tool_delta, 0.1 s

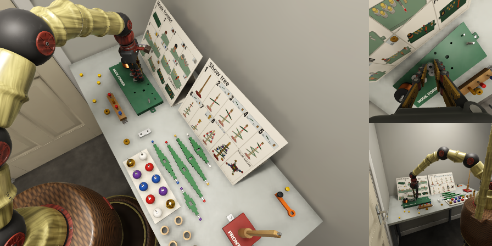R -210 808 679, 9 100 -1, -12 0 -99, 21. Base. Camera 877, 1 89 46, 100 -1 0

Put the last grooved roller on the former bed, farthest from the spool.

R500500501500500500479 B500500500
